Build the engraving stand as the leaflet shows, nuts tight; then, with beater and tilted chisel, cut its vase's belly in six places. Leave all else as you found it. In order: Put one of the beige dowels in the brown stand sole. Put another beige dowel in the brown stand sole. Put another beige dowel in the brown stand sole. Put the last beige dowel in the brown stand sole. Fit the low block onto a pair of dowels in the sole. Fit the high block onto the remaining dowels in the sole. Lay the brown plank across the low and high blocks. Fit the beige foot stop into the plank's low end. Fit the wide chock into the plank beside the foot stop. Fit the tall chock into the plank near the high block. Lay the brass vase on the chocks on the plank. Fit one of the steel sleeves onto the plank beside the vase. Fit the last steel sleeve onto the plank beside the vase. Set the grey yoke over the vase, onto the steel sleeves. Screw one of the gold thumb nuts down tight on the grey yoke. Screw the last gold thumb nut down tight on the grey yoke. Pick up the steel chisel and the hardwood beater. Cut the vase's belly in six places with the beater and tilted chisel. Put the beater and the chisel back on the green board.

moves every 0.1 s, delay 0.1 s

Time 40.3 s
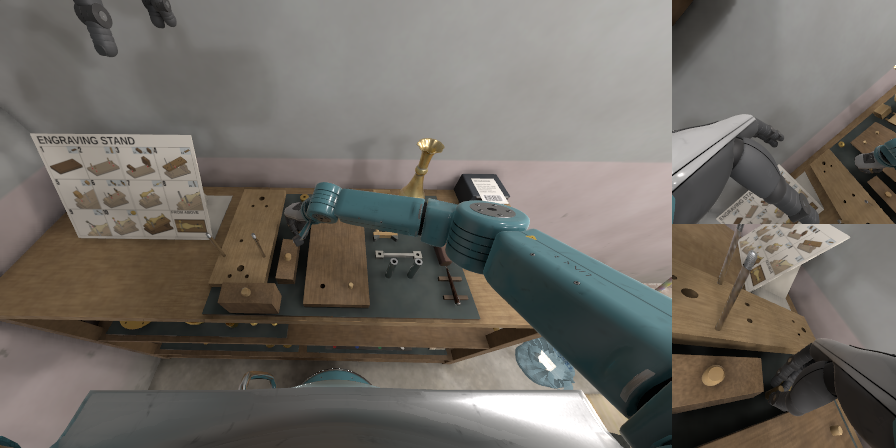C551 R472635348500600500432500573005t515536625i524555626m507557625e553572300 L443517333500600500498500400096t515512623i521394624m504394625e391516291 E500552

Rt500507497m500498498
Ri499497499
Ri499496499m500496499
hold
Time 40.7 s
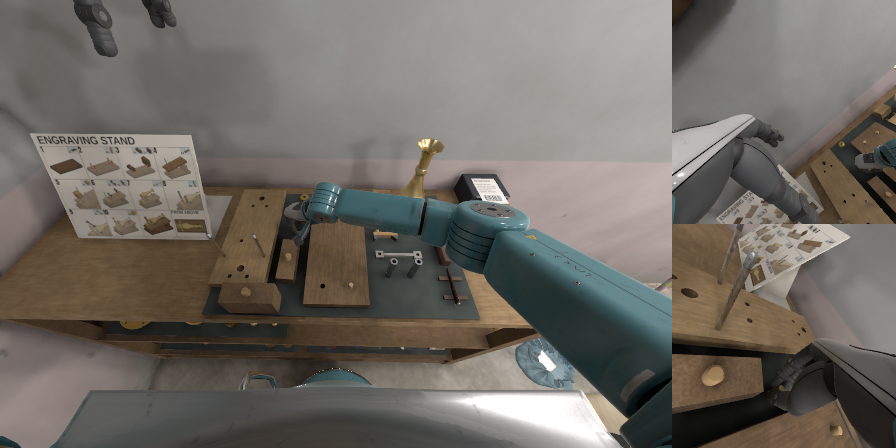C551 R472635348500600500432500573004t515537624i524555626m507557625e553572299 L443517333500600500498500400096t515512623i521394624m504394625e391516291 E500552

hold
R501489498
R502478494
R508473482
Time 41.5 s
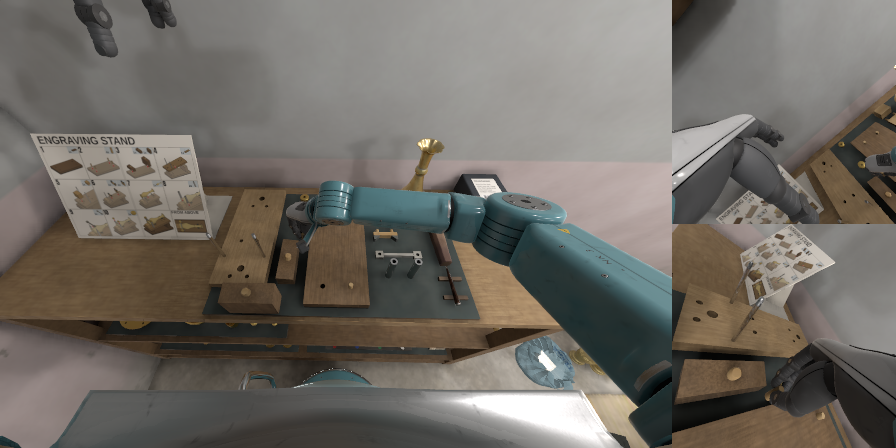C551 R478623333498600503432497573004t515536624i524554626m507556625e569570299 L443517333500600500498500400096t515512623i521394624m504394625e391516291 E500552

R522499450501500501500e527511488
R521502452501500501500e523512488
R519505457501500500500e518512488
R512510471e511511490
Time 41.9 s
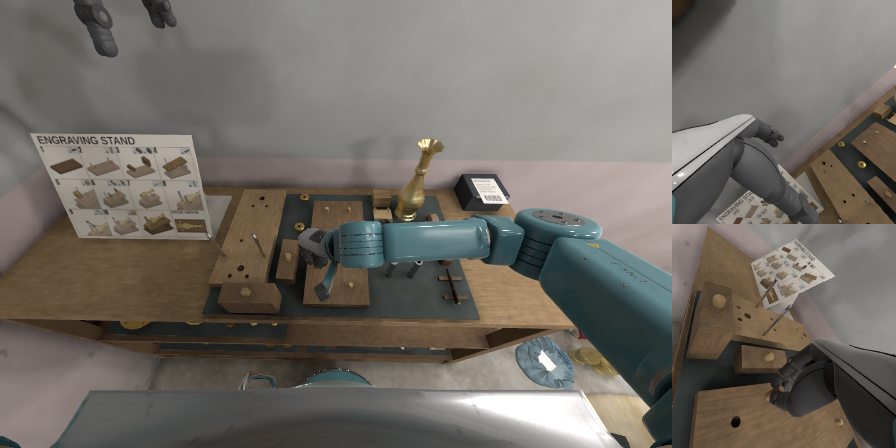C551 R486623313497600506432494573004t515536624i524554626m507556625e579575294 L443516333500600500498500400096t515512623i521394624m504394625e391516291 E500552

R506515485500500500500e505510492
R502511494
hold
R500501500
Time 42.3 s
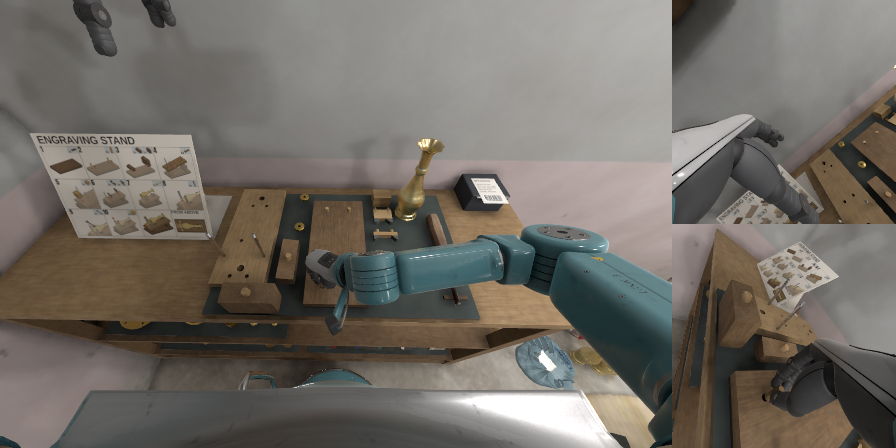C551 R489627307497600506432493573004t515536624i524554626m507556625e581578292 L443516333500600500498500400096t515512623i521394624m504394625e391516291 E500552

hold
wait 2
R499501500502500500500
R499501499503500501500
R500502499
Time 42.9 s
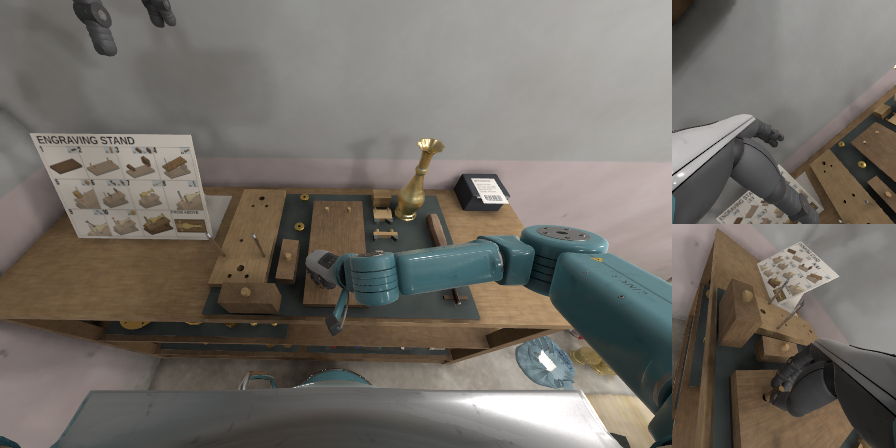C551 R489627307497600507432493573004t515536624i524554626m507556625e581578291 L443516333500600500498500400096t515512623i521394624m504394625e391516291 E500552

R500502500
R500504501
R500505500
R500506500
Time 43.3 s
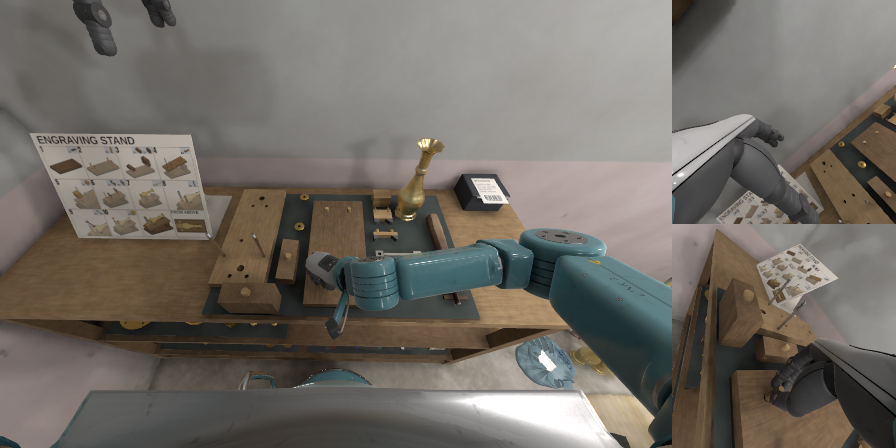C551 R489629307496600509432491573004t515536624i524554626m507556625e581579290 L443516333500600500498500400096t515512623i521394624m504394625e391516291 E500552

R500507500
R500508500
R500508500t501506499m499496498
R500505500
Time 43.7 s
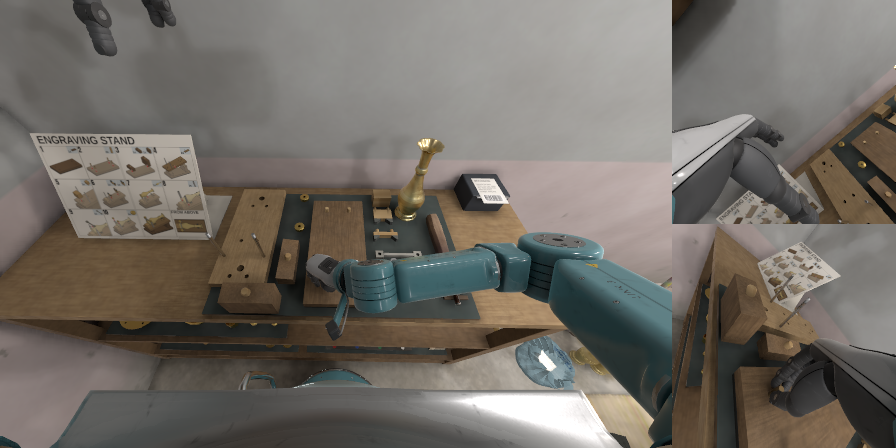C551 R489632307496600509432491573004t515536624i524554626m507556625e581581289 L443516333500600500498500400096t515512623i521394624m504394625e391516291 E500552

hold
hold
Rt501505499i500498499m500498499
Rt500501500i500499500m500499500
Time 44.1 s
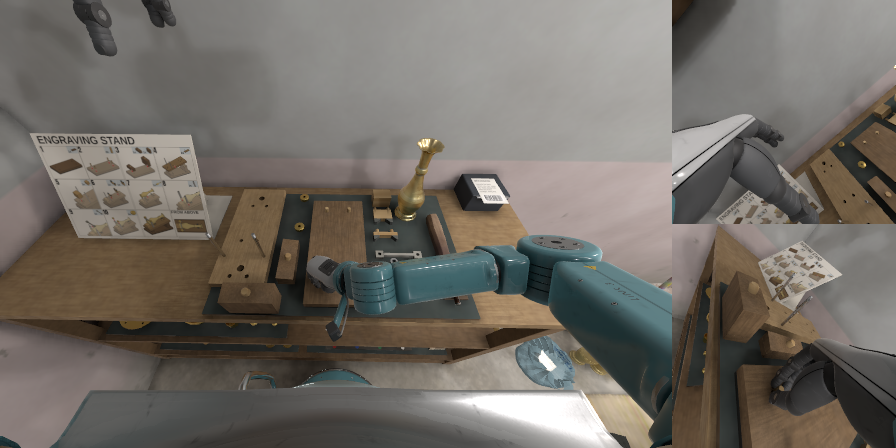C551 R489632307496600509432491573004t515536624i524554626m506556625e581581289 L443516333500600500498500400096t515512623i521394624m504394625e391516291 E500552

Rt500499500i500501500m500501500
Rt500498500i500502500m500501500
Rt500498500i500502500m500502500
Rt500497500i500503500m500503500
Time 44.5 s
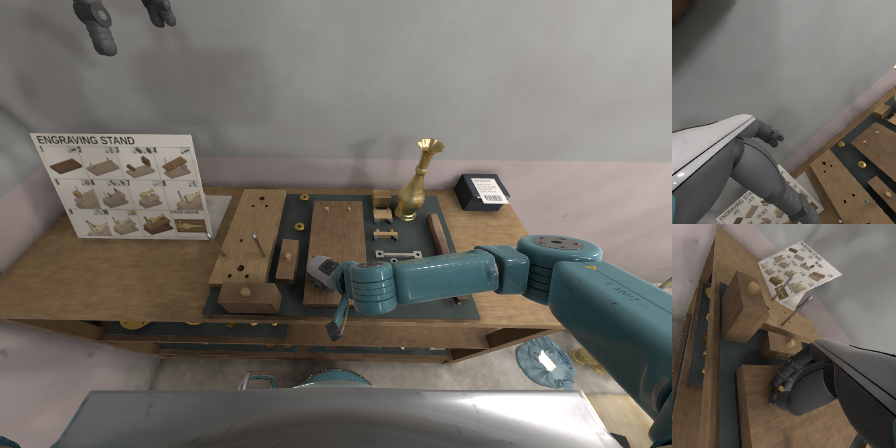C551 R489632307496600509432491573006t515535625i524555626m506557625e581581289 L443516333500600500498500400096t515512623i521394624m504394625e391516291 E500552

Rt500494500i499507500m500506500
Rt500492500i500508500
Rt500492500
Rt500494500
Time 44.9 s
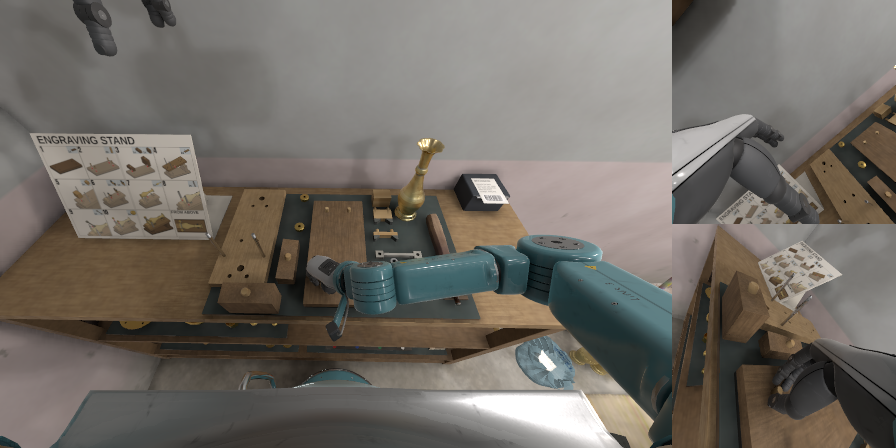C551 R489632307496600509432491573018t515530624i524563626m506563625e581581289 L443516333500600500498500400096t515512623i521394624m504394625e391516291 E500552

Rt500495500m500501500
Rt500497500
hold
Rt500499500
hold
Rt500500501
Rt500501501
Li501500500m501500500
Li502500500
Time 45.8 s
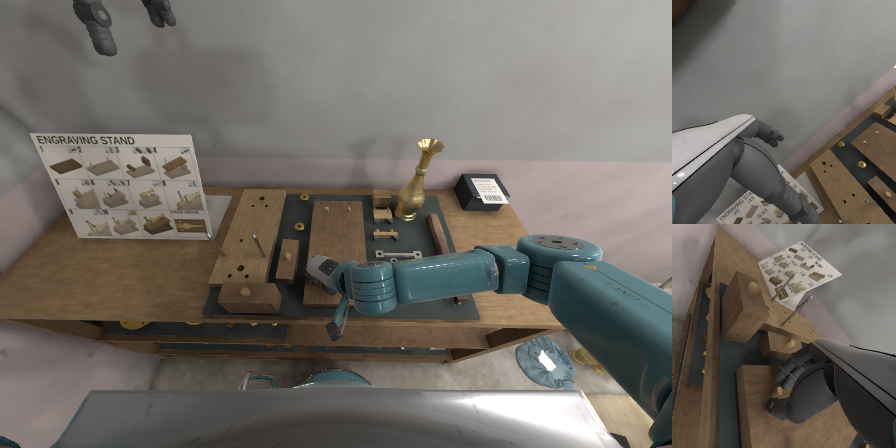C551 R489632307496600509432491573023t515527625i524565626m506564625e581581289 L443516333500600500498500400096t515512623i523395624m505394625e391516291 E500552

R500501500t500501500 Li502500500m502500500
hold
Rt500502500
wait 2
R502491501t500502500 L502510500500501500500t500498501i501506501m500503500e496501497
R507481503500502500500 L505522499500502501500t500492501i501511501m500508500e489503492
R519475507499504500500t500502500 L508534498500503502500t500488501i500514501m500512500e485505489
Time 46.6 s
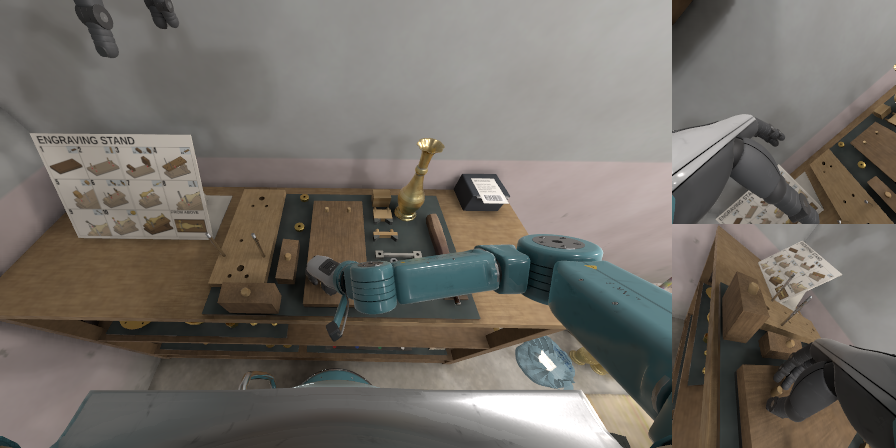C551 R489631307496600509432491573022t515528625i524565626m506564625e581580290 L444518333500600500497500400096t515512623i523396625m506394625e390516290 E500552

R532476510499506500500t500501500 L510543497500503502500t500487501i500512500m500512500e486505489
R542479514498508499500 L511549497499503502500i500511500m500512500e488511493
R546482516497509499500 L512551497499504502500i500511500m500512500e494517500
R548485516497509499500 L512552498499504502500t500497498i500511500m500512500e495522503
